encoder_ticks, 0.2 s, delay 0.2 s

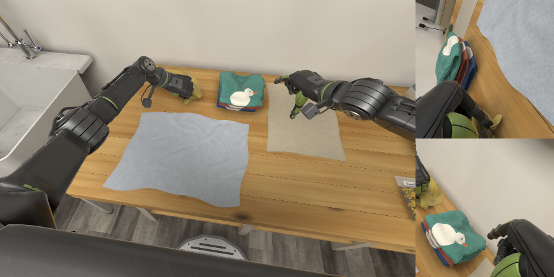R joints 71 58 -82 110 43 -34 42, 554 -162 1005, 33 18 -93, 80 46 38, 72, tips 15 -12 123, 16 106 123, 6 43 75, -10 40 66, -22 39 60. L joints 58 22 -48 41 91 -58 -106, 665 178 855, 47 -3 -88, 4 100 -1, 0, tips 14 -37 125, 17 -51 125, 7 -45 63, -10 -42 56, -22 -41 51. Torso joints 470. Base. Head 8 56. Camera 94 9 1427, 55 8 -83, 14 -99 0
2860,2706,1117,3303,2532,1657,2528,72,15,-12,123,16,106,123,6,43,75,-10,40,66,-22,39,60,2703,2294,1502,2509,3080,1384,841,0,14,-37,125,17,-51,125,7,-45,63,-10,-42,56,-22,-41,51,470,0,0,2048,2140,2685

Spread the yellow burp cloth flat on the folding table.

2860,2708,1117,3306,2530,1656,2530,72,15,-12,122,15,107,123,6,43,75,-10,40,66,-20,39,60,2707,2318,1499,2563,3067,1372,888,0,16,-54,119,19,-36,119,7,-45,63,-10,-43,56,-21,-41,51,470,0,0,2048,2138,2685
